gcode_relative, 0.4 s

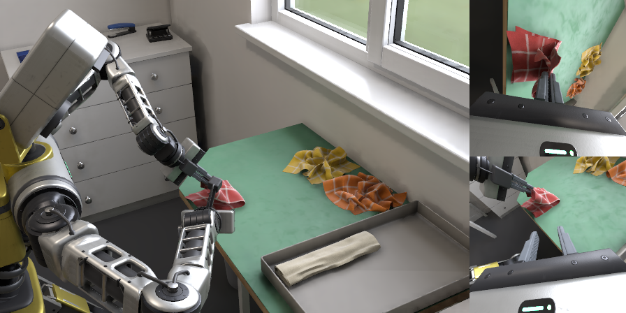R 398 -103 105, 43 73 -53, 86 -51 0, 38. L 462 96 82, 64 3 -77, 77 3 64, 3. Base. Camera 20 -1078 875, 35 79 -50, 90 -44 -5

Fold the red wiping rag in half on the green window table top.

T2 G91 G1 X10.0 Y-0.3 Z9.2 A0.1 B4.1 C0.0 S0.0
